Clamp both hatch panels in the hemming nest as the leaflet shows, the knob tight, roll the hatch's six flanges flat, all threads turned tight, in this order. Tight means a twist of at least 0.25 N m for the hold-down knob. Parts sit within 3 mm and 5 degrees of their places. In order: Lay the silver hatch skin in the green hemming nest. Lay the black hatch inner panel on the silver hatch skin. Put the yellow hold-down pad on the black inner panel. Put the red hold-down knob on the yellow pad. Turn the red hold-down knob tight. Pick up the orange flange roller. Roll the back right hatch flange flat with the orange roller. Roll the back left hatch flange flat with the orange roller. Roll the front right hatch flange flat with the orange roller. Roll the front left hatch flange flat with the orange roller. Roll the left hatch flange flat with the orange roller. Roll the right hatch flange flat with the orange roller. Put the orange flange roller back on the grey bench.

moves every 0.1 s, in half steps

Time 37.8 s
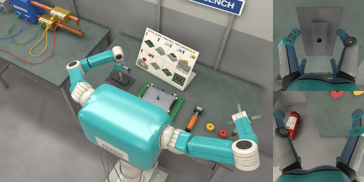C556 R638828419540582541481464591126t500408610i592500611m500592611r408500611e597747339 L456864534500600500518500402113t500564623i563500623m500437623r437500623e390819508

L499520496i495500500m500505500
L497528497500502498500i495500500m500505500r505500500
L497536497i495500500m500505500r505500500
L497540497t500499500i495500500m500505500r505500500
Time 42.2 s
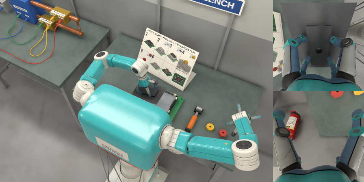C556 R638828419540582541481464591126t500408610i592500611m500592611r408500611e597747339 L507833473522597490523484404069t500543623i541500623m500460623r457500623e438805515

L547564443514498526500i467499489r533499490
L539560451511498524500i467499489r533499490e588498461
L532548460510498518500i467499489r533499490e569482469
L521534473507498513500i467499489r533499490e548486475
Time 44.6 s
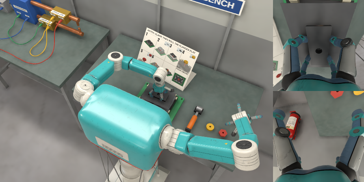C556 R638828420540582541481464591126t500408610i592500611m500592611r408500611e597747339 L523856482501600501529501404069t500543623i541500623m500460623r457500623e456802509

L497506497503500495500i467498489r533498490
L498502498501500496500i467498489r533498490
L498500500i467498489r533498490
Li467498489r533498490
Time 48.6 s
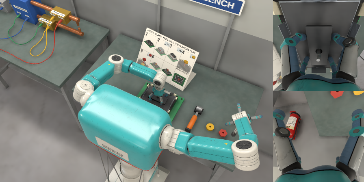C556 R638828419540582541481464591126t500408610i592500611m500592611r408500611e597747339 L523866482499600500528501404092t500554623i551500623m500448623r447500623e455806508

Lt500501500i509500499m500498500r499500500
Lt500498500r502500500
R498498500t500506504i495500503m500495503r505500503 L498496498i501500500
R492504502501500504500t500513509i488500508m500488508r512500508 L498492498t500498501i496500501
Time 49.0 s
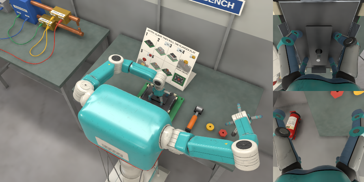C556 R638828420540582541481464591126t500409611i592500611m500591611r409500611e597747339 L523866482499600500528500404095t500554623i559500622m500446623r446500623e455806508

R483514508500502510500t500513509i488500508 L500484500i495500501
R470526515501502516500t500511508i488500508m500488508r512500508 L500472500i495500500
R461538519502502520500t500510506i489500507m500488507r512500507 L496462501500498498500i497500500
R448548525499504525500t500510503i489500505m500489505r512500505 L485452507499496494500
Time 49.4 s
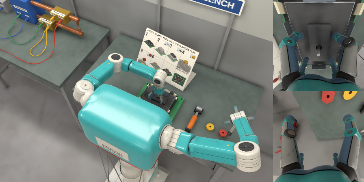C556 R634833422533585541485461591126t500422621i579500619m500579619r420500619e601753339 L522862483499600500528501404094t500553624i555500623m500446623r446500623e455804509

R437556532494508530500t500509502i488500503m500488503r512500503 L471446518499492488500
R432562537486510530500t500506500i489500501m500490501r510500501 L453446530498486480500
R432564537477510527500i488500500m500488500r512500500 L437450540496482472500
R434564537469512525500t500502500i488500500m500489500r512500500 L423456551495478466500
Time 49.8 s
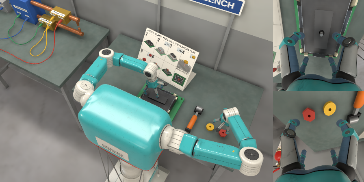C556 R618849430513594531501469595117t500433623i563500623m500564623r436500623e612779344 L513850489514599500537494407094t500553624i554500623m500446623r446500623e438801516

R436558536463512520500t500507500i488500500m500489500r512500500 L413462560492476463500
R444550533465508516500t500509500i495500500m500495500r505500500 L407464561490476461500
R456540524470506511500t500510500i496500500m500495500r504500500 L407464561492476465500
R470528513479506507500t500509500i498500500 L409464561494476473500
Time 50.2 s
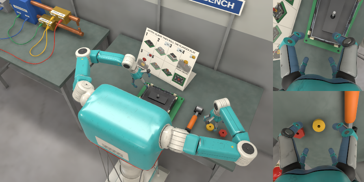C556 R607860436502600508510492599100t500441624i554500623m500555623r446500623e616801362 L497843501538592499549479415094t500553624i554500623m500446623r446500623e402800517

R483516506488504503500t500500501i492500500m500492500r508500500 L411464560495474478500
R492508502494502501500t500509500i478500498m500479498r521500498 L411464562499474484500
Rt500501500i499500500m500499500r501500500 L411464562500474490500
Rt500502499i506500500m500505500r494500500 L411464560503474493500
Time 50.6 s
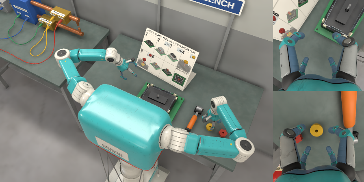C556 R604864437500600499512501599078t500450624i540500623m500541623r459500623e616804367 L475835517552585508562469428094t500553624i554500623m500446623r446500623e376792508

L414464557503474495500
Rm500506500 L427468550503478495500
Rr498500500 L439474542501482496500
L457482530502486498500
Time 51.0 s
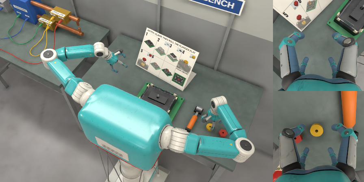C556 R604864437500600499512500599090t500448623i551500623m500551623r449500623e616804367 L459829528553583518572468438094t500553624i554500623m500446623r446500623e362780497

L473486518502492498500
L487492507
hold
hold
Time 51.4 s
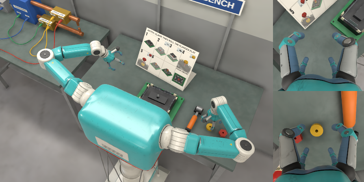C556 R604864437500600500513500599090t500448623i552500623m500552623r448500623e616804367 L456827531553582520574467441094t500553624i554500623m500446623r446500623e360778494

R500502498t500506500i495500500m500495500r505500500 L500498500500498500500
R501510496
R500520492i495500500
R502528491502500500500i495500500m500495500r505500500
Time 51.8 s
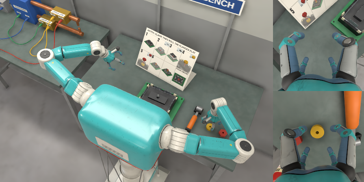C556 R604867436500600500513500599080t500454623i547500623m500547623r453500623e616805366 L456828531553583521574467441094t500553624i554500623m500446623r446500623e360778494

R502536491t500502500i495500500m500495500r505500500
R501538494t500503500i495500500m500495500r505500500
R500536498t500505500i495500500m500495500r505500500
R498530500t500505500i495500500m500495500r505500500
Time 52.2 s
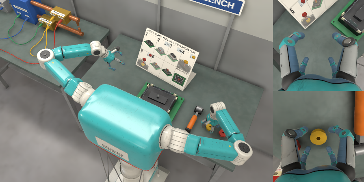C556 R605876435500600500513500599071t500457623i542500623m500542623r458500623e614809365 L456828531553583521574467441094t500553624i554500623m500446623r446500623e360778494

R498520498t500505500i495500500m500495500r505500500
R500512498t500505500i495500500m500495500r505500500
Rt500505500i495500500m500495500r505500500
Rt500505500i495500500m500495500r505500500
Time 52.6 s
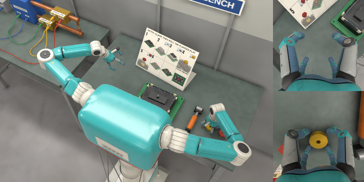C556 R605879435500600500512500599059t500463623i536500623m500536623r464500623e614811365 L456828531553583521574467441094t500553624i554500623m500446623r446500623e360778494

Rt500505500i495500500m500495500r505500500
Rt500505500i495500500m500495500r505500500
Rt500505500i495500500m500494500r505500500
Rt500505500i495500500m500494500r505500500
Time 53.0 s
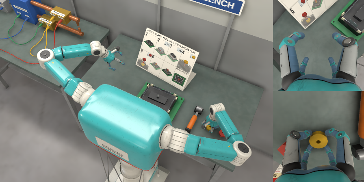C556 R605879435500600500513500599047t500470623i531500623m500530623r469500623e614811365 L456828531553583521574467441094t500553624i554500623m500446623r446500623e360778494

Rt500505500i495500500m500494500r505500500
Rt500505500i495500500m500494500r505500500
Rt500501500i495500500m500499500r501500500
Rt500507498i491500497m500490497r509500497
Rt500513494i482500492m500481491r519500492
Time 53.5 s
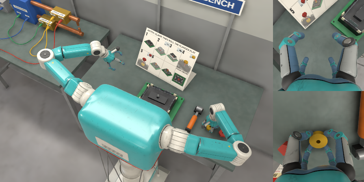C556 R605879435500600500513500599042t500472624i527500624m500528624r472500624e614811365 L456828531553583521574467441094t500553624i554500623m500446623r446500623e360778494

Rt500519492i475500488m500473487r526500488
hold
R498490500t500517493i477500489m500475488
R498482500
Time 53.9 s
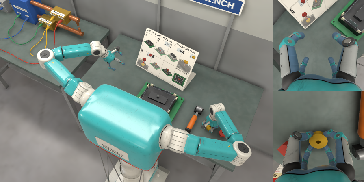C556 R605878435500600500513500599039t500474623i526500623m500526623r473500623e614811365 L456828531553583521574467441094t500553624i554500623m500446623r446500623e360778494

R495468503502502502500
R485458507505502503500
R471448516510506506500
R456442526515510511500
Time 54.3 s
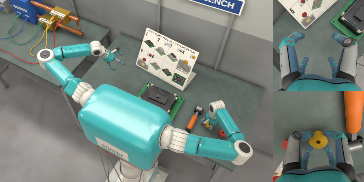C556 R601870437498600504515496599039t500474623i526500623m500526623r473500623e615808365 L456828531553583521574467441094t500553624i554500623m500446623r446500623e360778494

R439442538520512516500
R424442547523514520500
R417444551525516521500
R413446553525518523500e497516525
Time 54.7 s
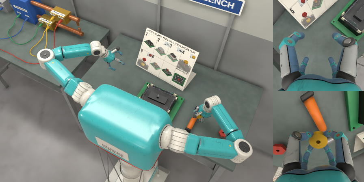C556 R586859447486597521526483595039t500474623i526500623m500526623r473500623e615809368 L456828531553583521574467441094t500553624i554500623m500446623r446500623e360778494

R411450554521518520500
R412454556514516517500
R408464559502516510500
R406476559492518502500
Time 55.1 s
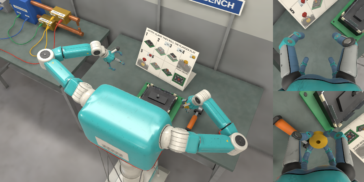C556 R566850460478592532541478589039t500474623i526500623m500526623r473500623e612815382 L456827531553583521574468441094t500553624i554500623m500446623r446500623e360778494

R403488562480518494500
R401496564473518489500
R401498564470520484500
R406502557470518482500e412470644
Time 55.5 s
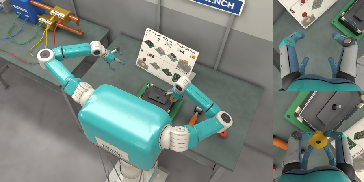C556 R545849474489598517552491585039t500474623i526500623m500526623r473500623e599816415 L456828531553583521574468441094t500553624i554500623m500446623r446500623e360778494

R418504548474514483500e420454615
R437504538481512486500e432456584
R458504525488510492500e452468553
R474502514493506495500e473480528
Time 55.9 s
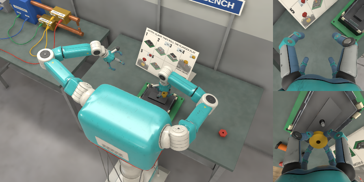C556 R531851483500600502560499580039t500474623i526500623m500526623r473500623e584808435 L456828531553583521574467441094t500553624i554500623m500446623r446500623e360778494

R489502504e488490513
R496500501
hold
hold
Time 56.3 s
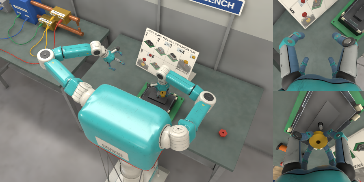C556 R530852484500600500560500580039t500474623i526500623m500526623r473500623e583806436 L456828531553583521574467441094t500553624i554500623m500446623r446500623e360778494

hold
hold
R498496498
R496498499
R492498500
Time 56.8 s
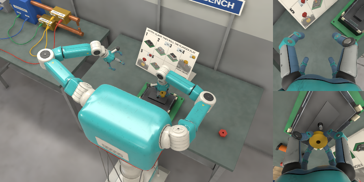C556 R529852484500600500560500580039t500474623i526500623m500526623r473500623e583806436 L456828531553583521574467441094t500553624i554500623m500446623r446500623e360778494

R490498500
R488498501
R488500501
R488500501
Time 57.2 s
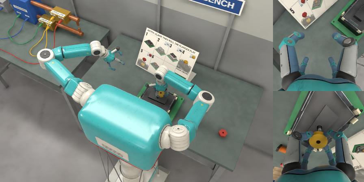C556 R527852484500600500560500580039t500474623i526500623m500526623r473500623e581807438 L456828531553583521574467441094t500553624i554500623m500446623r446500623e360778494

R488498501
R488498501
R490500500
R490500500498500500500
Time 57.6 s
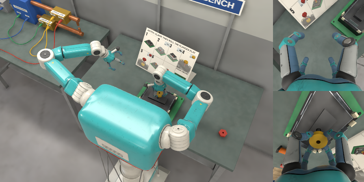C556 R525853484500600500560500580039t500474623i526500623m500526623r473500623e579807439 L456828531553583521574467441094t500553624i554500623m500446623r446500623e360778494

R490500500
R492500500
R496504499t500517492m499476489
R498506498
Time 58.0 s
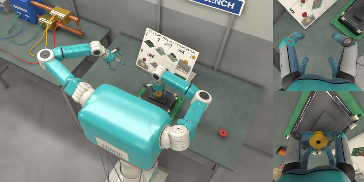C556 R523855485500600499560500580039t500474623i526500623m500526623r473500623e578808439 L456828531553583521574467441094t500553624i554500623m500446623r446500623e360778494

R500508498
R500508498
R500506498
R498506498
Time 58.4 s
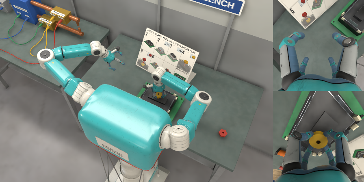C556 R523857484500600499560500580039t500474623i526500623m500526623r473500623e577809439 L456828531553583521574467441094t500553624i554500623m500446623r446500623e360778494

R498508500
R500508500
R500508498m499476489
R500508498m499476489
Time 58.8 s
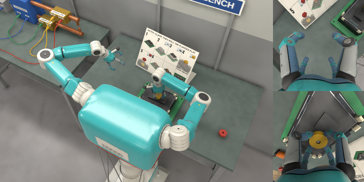C556 R523859485500600499560500580039t500474623i526500623m500526623r473500623e577810438 L456828531553583521574467441094t500553624i554500623m500446623r446500623e360778494

R500508498m499476489
R500506498m499476489
R498506498m499476489
R498508498m499476489
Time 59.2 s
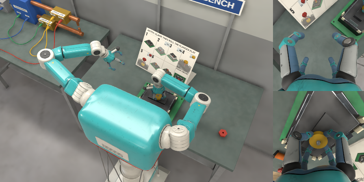C556 R523862485500600499560500580039t500474623i526500623m500526623r473500623e577812438 L456828531553583521574467441094t500553624i554500623m500446623r446500623e360778494

R500508498m499476489
R500504500m499476489
R500504500m499476489
R500498500m499476489
Rm499476489 L500498500
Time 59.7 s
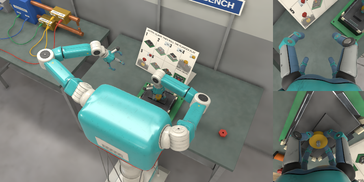C556 R523863484500600499560500580039t500474622i526500622m500526623r473500623e577812438 L456827531553582521574467441094t500553624i554500623m500446623r446500623e360778494

Rm499475489
Rm498476489
R500498498m498476489
Rm498476489
Rt500509497i487500495m499486495r514500495
Rt500501500i499500500m500498500r502500500
Rt500499500i501500500m500501500r499500500
Rt500498500i502500500m500502500r498500500
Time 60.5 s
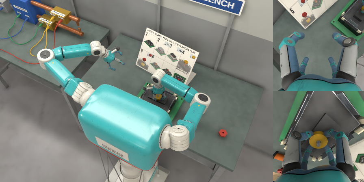C556 R523862485500600499560500580043t500472623i528500623m500528623r472500623e577812438 L456828531553583521574467441094t500553624i554500623m500446623r446500623e360778494

Rt500497500i503500500m500503500r497500500
Rt500493500i507500500m500508500r493500500
Rt500490500i510500500m500510500r490500500
Rt500493500i510500500r492500500
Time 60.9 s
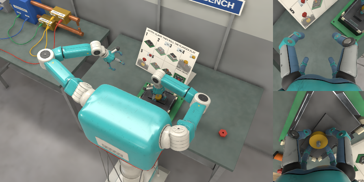C556 R523863484500600499560500580059t500464623i535500623m500536623r464500623e577812438 L456828531553583521574467441094t500553624i554500623m500446623r446500623e360778494

Rt500496500i508500500
Ri505500500
Ri501500500
hold
Ri499500500
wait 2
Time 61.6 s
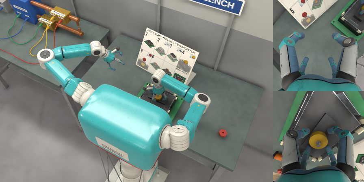C556 R523863485500600499560500580064t500462623i540500623m500539623r461500623e577812438 L456828531553583521574467441094t500553624i554500623m500446623r446500623e360778494

R500488500t500492500i507500500m500507500r492500500
R502478498t500486500i512500500m500513500r487500500
R503466495502500500500t500488500
R509456492505498503500
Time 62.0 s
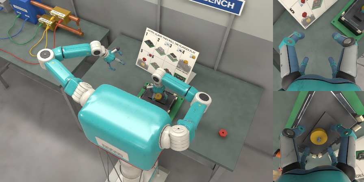C556 R524859484500600500560500580085t500451623i549500623m500549624r452500623e578811438 L456828531553583521574467441094t500553624i554500623m500446623r446500623e360778494

R525452482512494510500
R543454472520492516500
R565464459530490524500
R581474450537486529500
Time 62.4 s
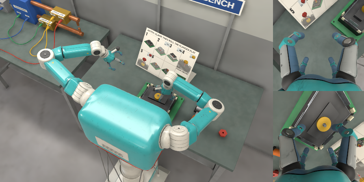C556 R535850478485597518555493583090t500449623i551500623m500552623r449500623e593810427 L456828531553582521574467441094t500553624i554500623m500446623r446500623e360778494

R590486442538484525500
R593492439536484517500
R595498439530484506500
R597502438522484497500
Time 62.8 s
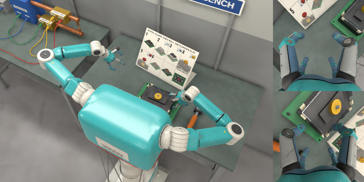C556 R555848465473588539546476585090t500449623i551500623m500552623r449500623e611812392 L456828531553583521574467441094t500553624i554500623m500446623r446500623e360778494

R595504439514484491500
R595506439509486484500
R596508441508488480500
R596508441506488480500
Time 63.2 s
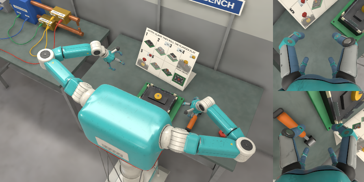C556 R576850452480588543533464587090t500449623i551500623m500552623r449500623e616802366 L456828531553583521574467441094t500553624i554500623m500446623r446500623e360778495

R596510441504486481500
R596510441500486480500
R596512441490484480500
R596516443479484480500
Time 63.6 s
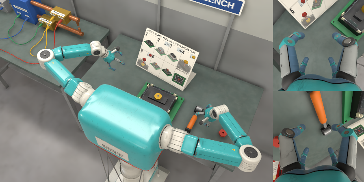C556 R597853439489592538518464592090t500449623i551500623m500552623r449500623e615788351 L456828531553582521574467441094t500553624i554500623m500446623r446500623e360778494

R593520445469484480500
R589522448461484482500
R579520457460484484500
R564518464465486487500
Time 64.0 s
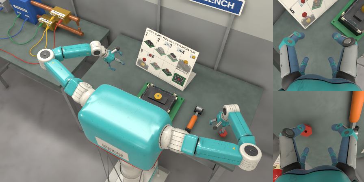C556 R616858428497599511503489599090t500449623i551500623m500552623r449500623e615787352 L456828531553583521574467441094t500553624i554500623m500446623r446500623e360778494

R544514474474492491500
R529510482482496494500
R514504491
R503500497498498498500
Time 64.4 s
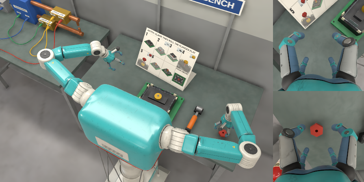C556 R621861425500600501500499600090t500449623i551500623m500552623r449500623e616790355 L456828531553583521574467441094t500553624i554500623m500446623r446500623e360778494

hold
hold
hold
R500502498t500506500i494500500m500496500r505500500
R501510496
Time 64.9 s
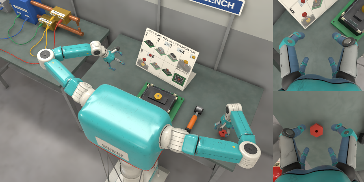C556 R621862425500600500499500600086t500451623i549500623m500550623r451500623e616790355 L456828531553583521574467441094t500553624i554500623m500446623r446500623e360778494

R503520493500498500500m500496500r505500500
R502526491t500503500i495500500m500495500r505500500
R502534491t500503500i495500500r505500500
R501540494t500504500i495500500m500495500r505500500e501512504
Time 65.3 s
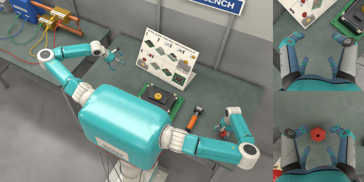C556 R622869423500600500499500600076t500456623i543500623m500545623r456500623e616793355 L456828531553583521574467441094t500553624i554500623m500446623r446500623e360778494

R500536498500498500500t500505500i495500500m500495500r505500500e500516510
R500528500t500505500i495500500m500495500r505500500
R500520498t500505500i495500500m500495500r505500500
R498514498t500505500i495500500m500495500r505500500
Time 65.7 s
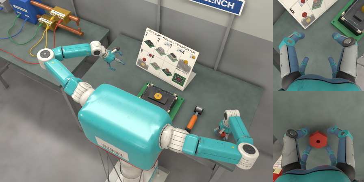C556 R622875423500600500498500600065t500462623i538500623m500540623r462500623e616796356 L456828531553583521574467441094t500553624i554500623m500446623r446500623e360777495

Rt500505500i495500500m500495500r505500500
R500498498t500505500i495500500m500495500r505500500
Rt500505500i495500500m500495500r505500500
Rt500505500i495500500m500494500r505500500
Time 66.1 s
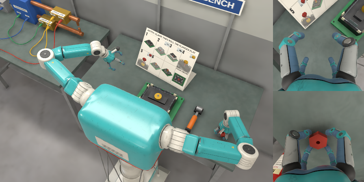C556 R622876423500600500498500600054t500468623i532500623m500535623r467500623e616796356 L456828531553583521574467441094t500553624i554500623m500446623r446500623e360777495

R500496500t500505500i496500500m500494500r505500500
Rt500505500i496500500m500494500r505500500
Rt500505500i496500500m500494500r505500500
Rt500501500i499500500m500498500r501500500
Rt500510497i487500496m500485495r515500495
